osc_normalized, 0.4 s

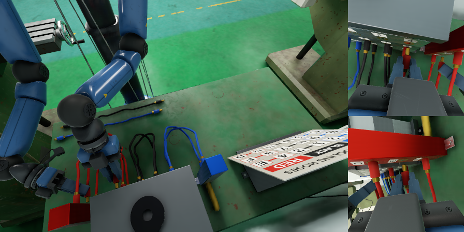R 634 -162 120, 50 75 -43, 0 -50 -87, 16. L 632 -38 184, 50 0 -86, 0 -100 0, 15. Base. Camera 764 126 667, -48 12 -87, 29 96 -4

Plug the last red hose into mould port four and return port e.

[0.029, -0.005, 0.004, 0.000, -0.001, 0.007, 0.99, 0.035, 0.003, -0.001, -0.010, -0.008, -0.001, 0.99, 0.000, 0.000, 0.000]
